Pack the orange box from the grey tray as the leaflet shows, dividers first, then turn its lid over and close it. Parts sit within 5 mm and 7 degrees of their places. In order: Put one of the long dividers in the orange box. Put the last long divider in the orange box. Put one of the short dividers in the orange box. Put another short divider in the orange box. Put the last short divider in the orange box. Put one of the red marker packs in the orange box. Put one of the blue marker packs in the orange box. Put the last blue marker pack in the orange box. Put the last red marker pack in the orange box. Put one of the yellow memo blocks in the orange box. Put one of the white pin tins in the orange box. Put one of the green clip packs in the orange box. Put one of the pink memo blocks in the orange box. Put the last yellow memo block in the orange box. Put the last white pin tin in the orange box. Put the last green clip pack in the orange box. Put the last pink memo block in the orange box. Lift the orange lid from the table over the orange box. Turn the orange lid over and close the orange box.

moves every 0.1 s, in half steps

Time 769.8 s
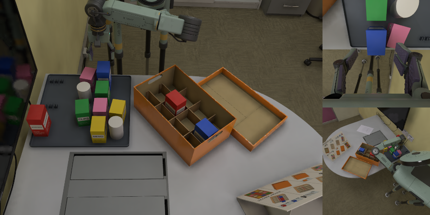C552 R452727494500600500400500496080e541681489

R499550498
R499564498
R500564500
R501554502
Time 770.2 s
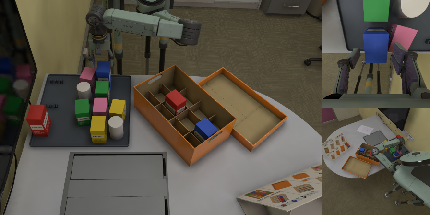C552 R452739493500600500400500496070e542685487

R500542500
R500522500
hold
hold
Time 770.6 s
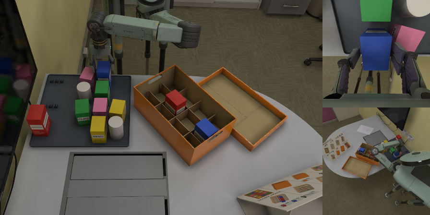C552 R452745493500600500400500496070e542687487

hold
R502500499500500500483
hold
R500500500
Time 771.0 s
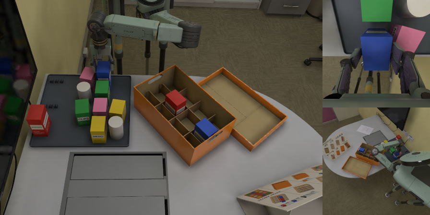C552 R452745493500600500400500496060e543687487

hold
hold
hold
R500500500500500500497
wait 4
R500472500
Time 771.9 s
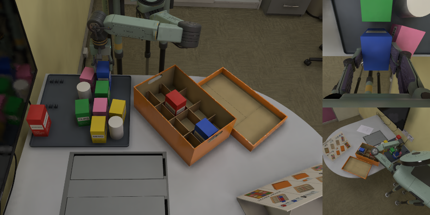C552 R452744493500600500400500496055e542687487

R500440500e498484505
R500416500
R500410500
R504404498
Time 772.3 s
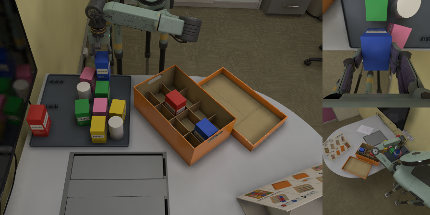C552 R452727493500600500400500496055e542681489

R510406497500498500500
R529410490500492500500e514476522
R550420484502486499500
R575446475502478499500
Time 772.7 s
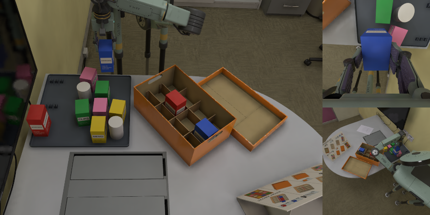C552 R460709491500600500401500489055e545676494

R595468470500474500500
R607486464500470500500
R610496464499470498500
R610500464499470498500e573532551
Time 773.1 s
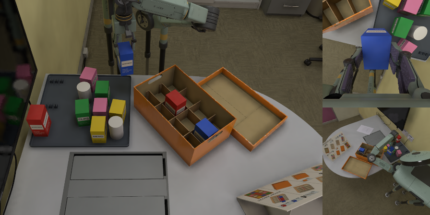C552 R482707484500600500405500468055e561679504

R608500465499472498500e566518563
R609500463502470499500e560502577
R611500462500470500500e551502573
R607500464499470498500e543498572
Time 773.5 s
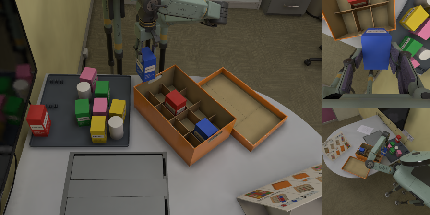C552 R504707476499600500414499449055e574682518

R604500465499472498500e532488571
R581500474499478498500e520490553
R558500482499484498500
R530500489
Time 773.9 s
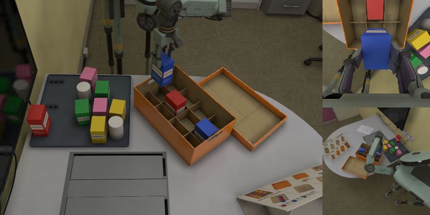C552 R520707471500600500422500437055e579681529

hold
R500498500500498500500
hold
R500500500500500500500
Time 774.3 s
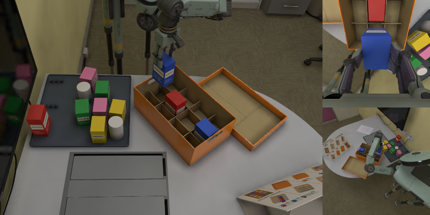C552 R520707471500600500423500436055e579681530

R500504500
R499526498
R499554498
R499578498
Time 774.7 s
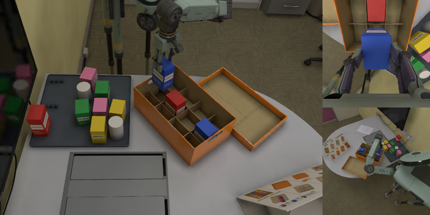C552 R520714471500600500423500437055e580684530

R500586500
R500590500
R500586500e514528511
R500582500e510510515
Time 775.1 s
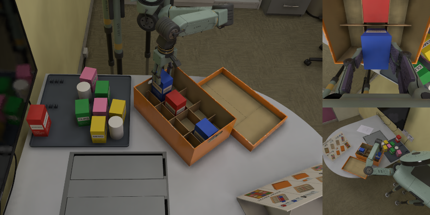C552 R520733471500600500423500437055e584692531

R501574502e508510512
R501556502
R500534500
R500514500
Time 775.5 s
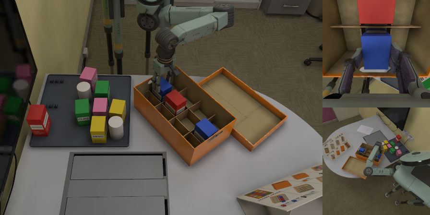C552 R520744471500600500423500437055e585694532

hold
hold
hold
R500500500500500500535
hold
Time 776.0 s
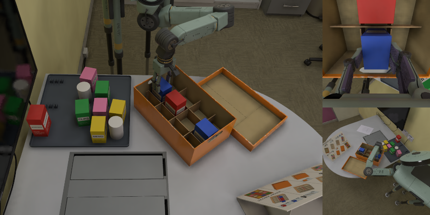C552 R520744471500600500423500437056e586694533

hold
hold
hold
hold
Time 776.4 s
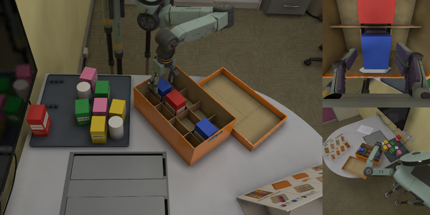C552 R520744471500600500423500437087e586694533

hold
hold
R494484496500498500500
R485458492501496502500
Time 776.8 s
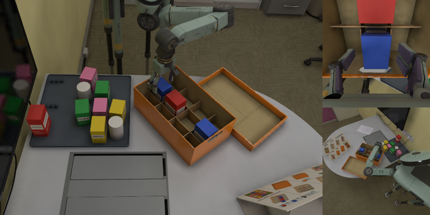C552 R520743471500600500423500436090e585694532

R460448482504490507500
R424462469506482512500
R399478460508478516500
R390486455507476519500
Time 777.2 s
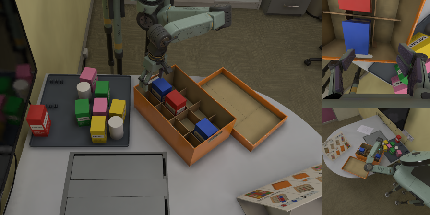C552 R506735465492600504430497428090e578688521

R391488454507474519500e450496424
R392488456506474517500e448498428
R392488456507474519500
R390486455507474519500e447516431
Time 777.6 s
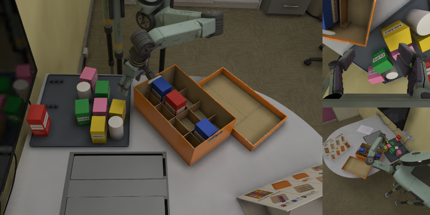C552 R483732456479598507445494416090e567687506

R391488454507474519500e445532427
R391490454507476519500e441528433
R394488455507476519500e442512447
R394488455505474520500e441506454
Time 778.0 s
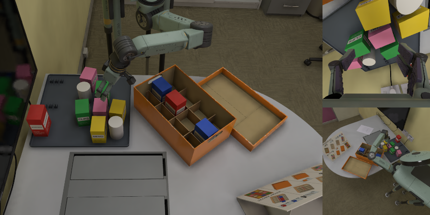C552 R461729447466594508462494408090e555691492

R391488454505474518500e438504457
R391488454506474517500
R391486454507474519500
R391488452505472520500
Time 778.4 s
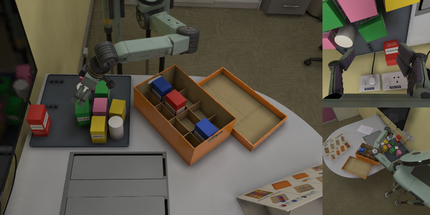C552 R438726437453588505480496402090e540691483

R395488452505474520500
R393488453505474520500
R405490459506478517500
R430492468504482512500
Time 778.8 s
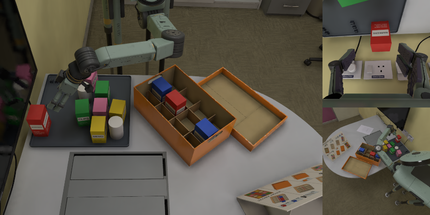C552 R417724428442582501498500400090e525693478

R459494481502488508500
R482498491
hold
hold
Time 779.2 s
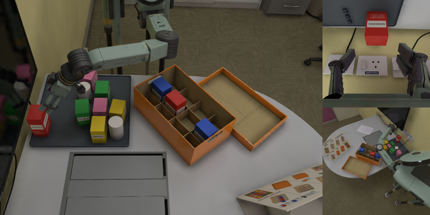C552 R411723426440580499503501400090e521693477

R502500499
hold
hold
R502500499
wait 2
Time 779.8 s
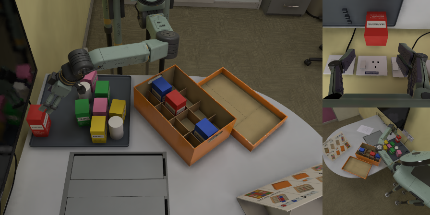C552 R411723426440580498503500400090e521693477

hold
R484520499
R466544499
R451566500
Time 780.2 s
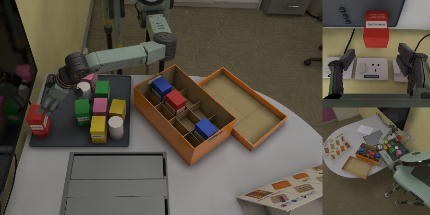C552 R407729426440580499503501400090e519695476

R448572499e469536487
R451566500e467536488
R459554498e470530490
R470542498
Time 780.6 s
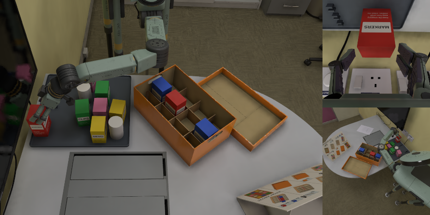C552 R397742425440580499503501400090e512701473

R475532499
R487518500
hold
R500500500
R500500500
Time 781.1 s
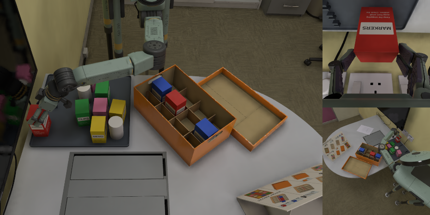C552 R395745425440580499503500400090e510704472

hold
hold
R500500500500500500482
hold
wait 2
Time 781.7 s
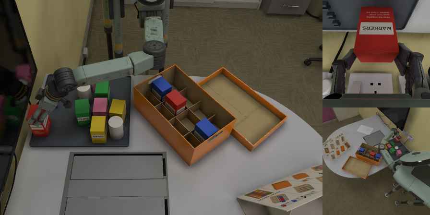C552 R395745425440580499503500400083e509704472

hold
hold
hold
R500500500500500500496
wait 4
R515474503
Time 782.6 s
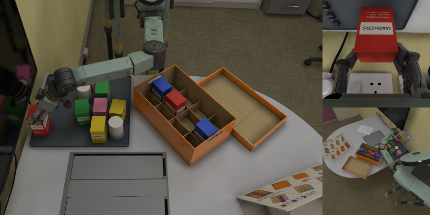C552 R395745425440580498503500400075e509704472

R531450509
R555442515
R573452519500500500500
R581454522
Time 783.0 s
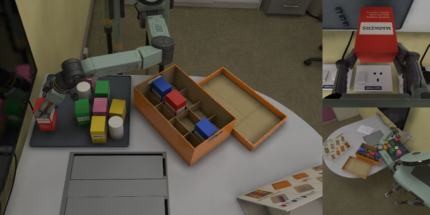C552 R405735428440580498504500400075e520698475

R575448520
R554432513
R540418504
R552424492
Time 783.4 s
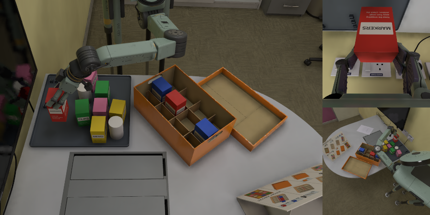C552 R417722431440580498503500400075e529692479

R579438480
R600454472
R606462471e550506519
R608464470
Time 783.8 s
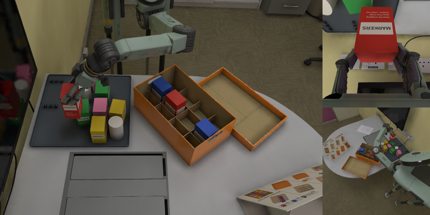C552 R436711426440580498503500400075e539690484

R607466472
R608472479500496500500
R612478486500492500500
R615486497500486500500
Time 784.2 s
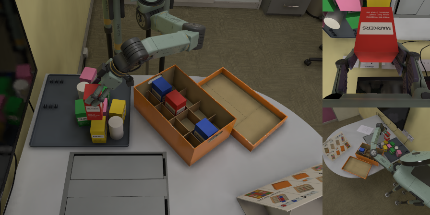C552 R456706422440580497505500400075e549690489

R615496509500482500500
R614502516500478500500
R616502517500476500500
R617502519502476499500e570512568
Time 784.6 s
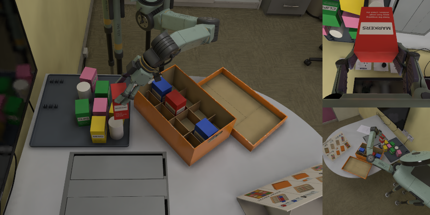C552 R483705424441579487522500402075e566690503

R613502519502478499500e559514564
R616504517500478500500
R615504518500478500500
R613502519502478499500
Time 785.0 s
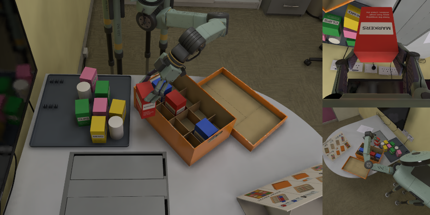C552 R507706428443579477537500407075e578693517

R616502517502476499500
R616502517500476500500
R615504518500478500500
R616502520500478500500
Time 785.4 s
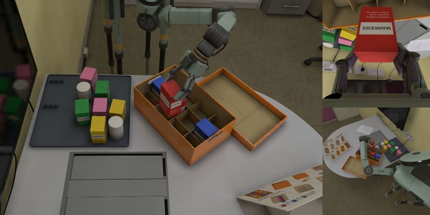C552 R528706431447579469551500414075e585694531

R610502518500478500500e521510550
R590502513500482500500e515510537
R558502509502488499500e507506523
R530502505
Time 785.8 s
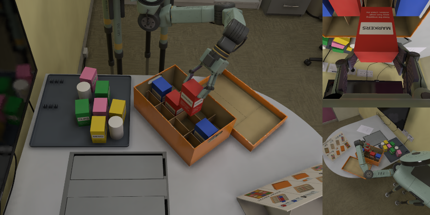C552 R550707434452579462563501422075e588696540

R510498502499498498500
hold
hold
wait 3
R498500501
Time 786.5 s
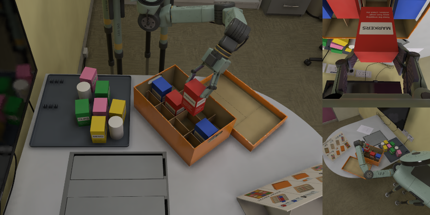C552 R551707435453580462563500423075e588696540

hold
hold
hold
R500528500
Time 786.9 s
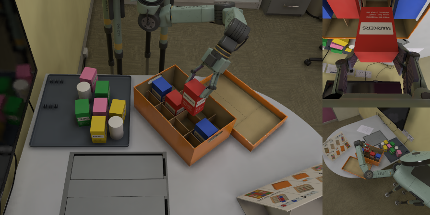C552 R551707435453580462563500423075e588696540

R499558498
R502584499
R502590499
R500594500
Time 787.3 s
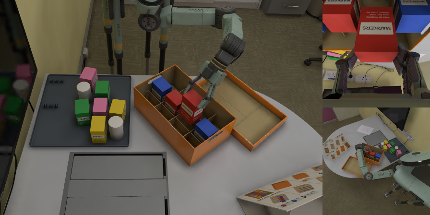C552 R551725434453579461563500423075e591703543

R500588500
R500588500
R501578502
R501560502e505538504
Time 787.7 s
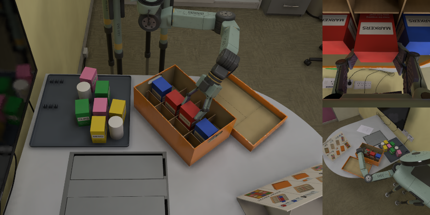C552 R551741434453579462563500422075e592712545

R500536500e502524499
R500516500
hold
hold
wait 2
